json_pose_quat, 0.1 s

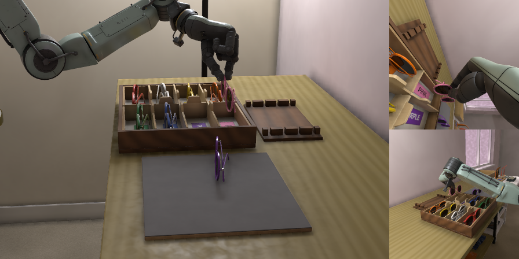R 705 -53 141, 1 -72 -69, 96 -17 20, 0, tips 20 45 149, 23 62 150, 8 54 75, -13 51 67. Base. Camera 426 -1301 467, 15 93 -35, 99 -16 0
{"arm": {"position": [0.705, -0.053, 0.141], "rotation": [0.316, 0.729, 0.559, -0.235], "gripper": 0.000, "thumb": [0.020, 0.045, 0.149], "index": [0.023, 0.062, 0.150], "middle": [0.008, 0.054, 0.075], "ring": [-0.013, 0.051, 0.067]}, "base": [0.000, 0.000, 0.000]}

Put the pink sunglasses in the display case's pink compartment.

{"arm": {"position": [0.706, -0.049, 0.109], "rotation": [0.315, 0.729, 0.562, -0.232], "thumb": [0.021, 0.056, 0.145], "index": [0.024, 0.053, 0.147], "middle": [0.008, 0.053, 0.076], "ring": [-0.013, 0.050, 0.068]}}
